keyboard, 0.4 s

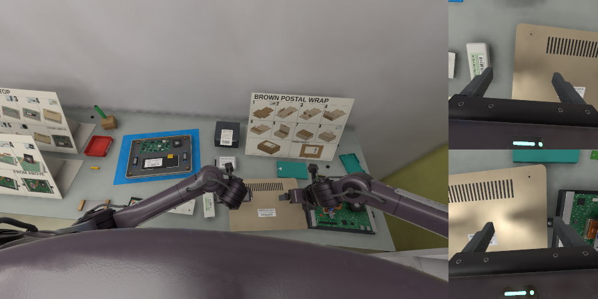R 271 716 222, -8 97 24, 100 7 4, 100. L 33 702 221, 5 97 26, 100 -6 3, 100. Base. Camera 813, 0 85 52, 100 0 0

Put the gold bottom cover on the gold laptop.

L> d17 f13 s5
